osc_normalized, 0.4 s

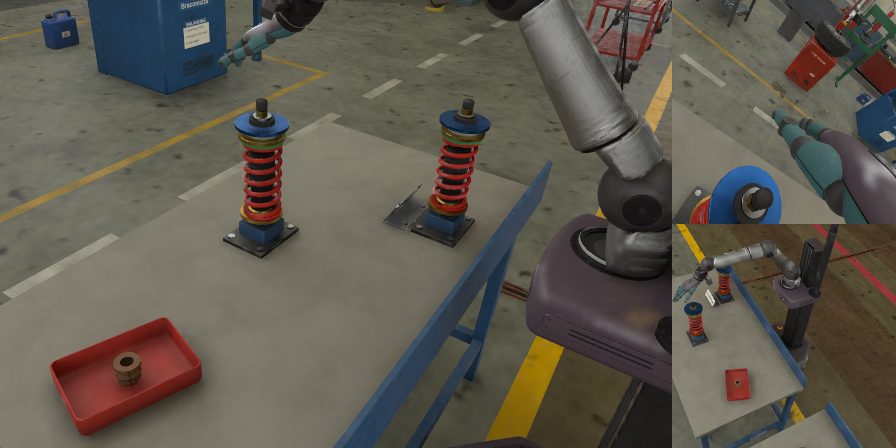R 755 11 1102, 0 0 -100, 100 -1 0, 31, tips 66 97 78, 24 140 102, 4 147 110, -17 132 109, -39 108 98. Base. Camera 65 869 1502, 42 -72 -55, -84 -54 7

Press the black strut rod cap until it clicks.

[0.000, -0.002, 0.001, 0.000, 0.000, 0.000, 1.00, -0.064, -0.194, 0.089, -0.061, -0.443, 0.167, 0.000, -0.559, 0.037, 0.020, -0.431, 0.064, 0.039, -0.243, 0.074, 0.000, 0.000, 0.000]
